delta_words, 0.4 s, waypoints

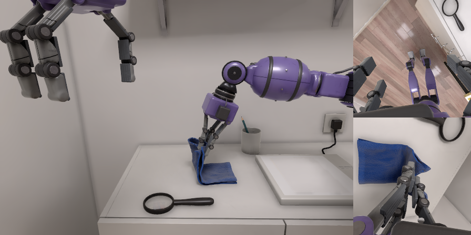R 73 302 685, -38 93 -1, -93 -38 -4, 3. L -117 48 318, 0 100 0, 51 0 86, 128. Camera 423, -1 28 96, 100 5 0

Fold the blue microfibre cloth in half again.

R right 54 down 32 away 4 tipnear 1 tipleft 13 open 3 L right 0 tipaway 0
